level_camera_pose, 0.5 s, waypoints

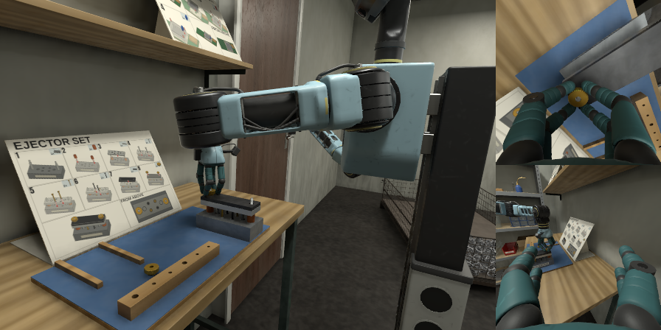R 108 69 1186, -82 7 -56, -56 -2 83, 112, tips 19 -66 131, 19 66 131, -19 66 131, -19 -66 131. L -100 246 803, 0 100 0, 48 0 -88, 8, tips 19 12 130, 19 -12 131, -19 -11 130, -19 11 130. Base. Camera 1226, 1 20 98, 100 -4 0
R527517546418507444444498583112t500500500i500500500m500500500r500500500 L475562451500600500548500412008t500500500i500500500m500500500r500500500 B500500500

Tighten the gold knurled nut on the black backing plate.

R527517546418507444444497583112 L475561451500600500599500513019t499506501i500494500m500493501r500506501
